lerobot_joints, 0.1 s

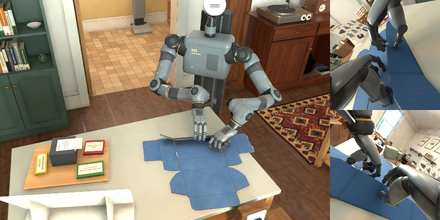R joints 46 13 -54 96 5 -73 53, 599 120 845, 26 9 -96, 90 32 28, 25, tips 18 33 121, 26 75 124, 6 75 125, -15 75 121. L joints 27 48 -21 104 61 -71 -9, 608 220 802, 2 1 -100, -74 67 -1, 27, tips 16 -16 107, 27 -75 109, 6 -44 75, -13 -40 67. Torso joints 530. Base. Camera 1755 355 1829, -76 -28 -58, -36 93 1
{"right_j1.pos": 45.9, "right_j2.pos": 12.6, "right_j3.pos": -53.9, "right_j4.pos": 95.7, "right_j5.pos": 4.8, "right_j6.pos": -72.9, "right_j7.pos": 53.1, "right_grip.pos": 26, "right_thumb_x.pos": 18.3, "right_thumb_y.pos": 33.0, "right_thumb_z.pos": 121.1, "right_index_x.pos": 26.1, "right_index_y.pos": 75.0, "right_index_z.pos": 124.3, "right_middle_x.pos": 5.6, "right_middle_y.pos": 74.8, "right_middle_z.pos": 124.6, "right_ring_x.pos": -15.1, "right_ring_y.pos": 75.1, "right_ring_z.pos": 120.5, "left_j1.pos": 27.1, "left_j2.pos": 47.5, "left_j3.pos": -20.9, "left_j4.pos": 104.0, "left_j5.pos": 61.2, "left_j6.pos": -70.5, "left_j7.pos": -8.6, "left_grip.pos": 28, "left_thumb_x.pos": 16.2, "left_thumb_y.pos": -15.9, "left_thumb_z.pos": 107.4, "left_index_x.pos": 26.5, "left_index_y.pos": -74.7, "left_index_z.pos": 108.7, "left_middle_x.pos": 5.6, "left_middle_y.pos": -44.0, "left_middle_z.pos": 75.0, "left_ring_x.pos": -13.1, "left_ring_y.pos": -40.0, "left_ring_z.pos": 66.6, "t1.pos": 529.6, "forward.pos": 0.0, "left.pos": 0.0, "turn_left.pos": 0.0}

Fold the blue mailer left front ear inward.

{"right_j1.pos": 45.4, "right_j2.pos": 12.2, "right_j3.pos": -54.9, "right_j4.pos": 93.3, "right_j5.pos": 3.4, "right_j6.pos": -70.6, "right_j7.pos": 54.2, "right_grip.pos": 28, "right_thumb_x.pos": 22.5, "right_thumb_y.pos": 31.0, "right_thumb_z.pos": 122.2, "right_index_x.pos": 26.3, "right_index_y.pos": 74.9, "right_index_z.pos": 124.3, "right_middle_x.pos": 5.6, "right_middle_y.pos": 74.8, "right_middle_z.pos": 124.6, "right_ring_x.pos": -15.2, "right_ring_y.pos": 74.9, "right_ring_z.pos": 120.5, "left_j1.pos": 27.2, "left_j2.pos": 47.1, "left_j3.pos": -21.6, "left_j4.pos": 102.8, "left_j5.pos": 61.2, "left_j6.pos": -70.2, "left_j7.pos": -9.2, "left_grip.pos": 30, "left_thumb_x.pos": 17.4, "left_thumb_y.pos": -15.0, "left_thumb_z.pos": 107.8, "left_index_x.pos": 26.5, "left_index_y.pos": -78.7, "left_index_z.pos": 110.7, "left_middle_x.pos": 5.6, "left_middle_y.pos": -44.0, "left_middle_z.pos": 75.1, "left_ring_x.pos": -13.1, "left_ring_y.pos": -40.0, "left_ring_z.pos": 66.7, "t1.pos": 528.5, "forward.pos": 0.0, "left.pos": 0.0, "turn_left.pos": 0.0}
